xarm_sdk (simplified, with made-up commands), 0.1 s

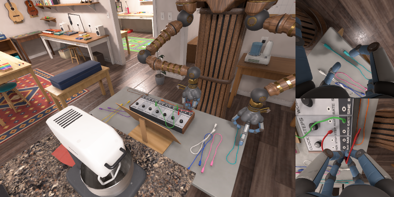R 479 17 124, 0 0 -100, -70 71 0, 4, tips 0 -10 176, 11 -2 177, -2 14 179, -11 -4 178. L 448 385 58, 0 0 -100, 0 100 0, 44, tips 0 32 163, 146 0 157, 0 -32 163, -146 0 157. Base. Camera 1343 325 879, -62 -51 -59, -58 81 -9
right.set_servo_cartesian([478.6, 17.0, 124.3, 179.9, 0.0, -135.3])
right.set_gripper_position(17)
right.move_thumb(0.0, -9.6, 176.1)
right.move_index(10.6, -1.7, 177.4)
right.move_middle(-1.8, 13.9, 179.2)
right.move_ring(-11.3, -3.8, 177.6)
left.set_servo_cartesian([447.9, 385.0, 57.6, -180.0, 0.0, 179.8])
left.set_gripper_position(189)
left.move_thumb(0.0, 31.6, 163.0)
left.move_index(145.6, 0.0, 157.4)
left.move_middle(0.1, -31.5, 163.0)
left.move_ring(-146.2, 0.0, 157.3)
base.move(0.0, 0.0, 0.0)

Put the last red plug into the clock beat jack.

right.set_servo_cartesian([480.1, 17.1, 117.7, 178.3, -1.4, -135.3])
right.set_gripper_position(0)
right.move_thumb(0.0, 23.7, 147.5)
right.move_index(-37.5, 0.0, 129.4)
right.move_middle(0.0, -38.8, 127.5)
right.move_ring(38.3, 0.1, 128.8)
left.set_servo_cartesian([447.8, 384.6, 57.9, -179.9, 0.1, 179.7])
left.set_gripper_position(187)
left.move_thumb(0.0, 30.9, 162.1)
left.move_index(145.9, 0.0, 157.2)
left.move_middle(0.0, -31.4, 163.1)
left.move_ring(-146.1, 0.0, 157.4)
base.move(-0.1, 0.1, 0.0)
